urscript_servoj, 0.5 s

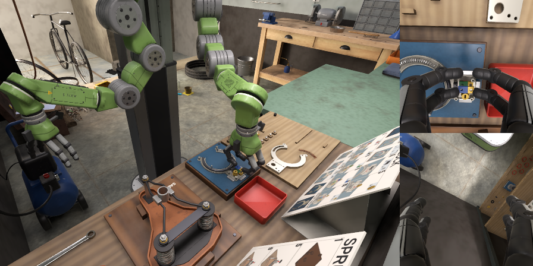R joints 92 -31 64 83 111 158 -11, 69 -525 845, 0 0 -100, 87 50 0, 126, tips 18 -74 147, 18 74 147, -18 74 147, -18 -74 147. L joints -33 30 43 25 131 126 -13, 552 -87 852, 0 10 -100, 100 -2 0, 13, tips 18 16 129, 18 -13 128, -18 -18 131, -18 18 130. Torso joints 673. Base. Camera 838 -564 1365, -59 57 -58, 69 72 1
servoj([1.6073, -0.5331, 1.1156, 1.4489, 1.9395, 2.7584, -0.1915]) # right
rq_move(0) # right
set_thumb([0.018, -0.074, 0.147]) # right
set_index([0.018, 0.074, 0.147]) # right
set_middle([-0.018, 0.074, 0.147]) # right
set_ring([-0.018, -0.074, 0.147]) # right
servoj([-0.5779, 0.5268, 0.7422, 0.4356, 2.2902, 2.1907, -0.2211]) # left
rq_move(230) # left
set_thumb([0.018, 0.016, 0.129]) # left
set_index([0.018, -0.013, 0.128]) # left
set_middle([-0.018, -0.018, 0.131]) # left
set_ring([-0.018, 0.018, 0.130]) # left
set_torso([0.673])
set_base([0.000, 0.000, 0.0000])

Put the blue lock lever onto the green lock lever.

servoj([-0.5760, 0.5154, 0.7398, 0.4470, 2.2982, 2.1795, -0.2152]) # left
set_thumb([0.019, 0.016, 0.129]) # left
set_index([0.018, -0.012, 0.128]) # left
set_middle([-0.018, -0.013, 0.128]) # left
set_ring([-0.018, 0.013, 0.128]) # left
